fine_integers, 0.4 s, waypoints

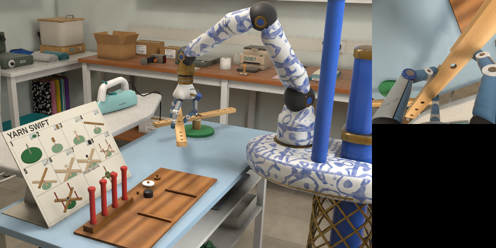R 464 131 946, 1 1 -100, 86 51 1, 93, tips 0 0 142, 67 45 144, -70 45 144. Base. Camera -321 1633 1465, 44 -85 -30, -89 -46 2
46403,13149,94588,15533,27292,202,9335,0,-13,14157,6720,4477,14414,-6974,4529,14381,0,0,0

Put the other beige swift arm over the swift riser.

51672,-961,96227,12582,28751,114,9255,0,1607,12925,6331,3505,14672,-6568,3552,14692,0,-3,0
